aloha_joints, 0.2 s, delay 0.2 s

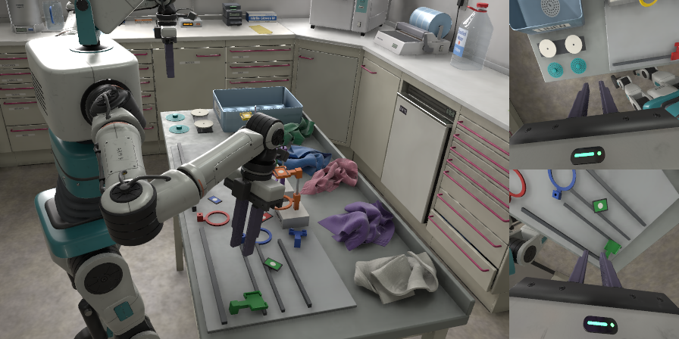R joints 112 109 -104 125 -90 111 7, 214 -482 127, -19 -3 -98, 18 -98 -1, 28. L joints 124 66 -104 109 -71 102 25, 400 329 255, 0 0 -100, -31 -95 0, 24. Torso joints 403. Base. Camera -183 -1126 738, 48 73 -49, 85 -53 3
[2.167, 1.145, -1.814, 1.894, -1.245, 1.779, 0.438, 0.19, 1.955, 1.907, -1.815, 2.189, -1.575, 1.934, 0.116, 0.22, 0.403, 0.000, 0.000, 0.000]

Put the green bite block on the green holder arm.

[2.167, 1.144, -1.814, 1.894, -1.246, 1.780, 0.439, 0.19, 1.669, 2.108, -1.739, 2.088, -1.638, 1.686, 0.152, 0.22, 0.402, 0.000, 0.000, 0.000]
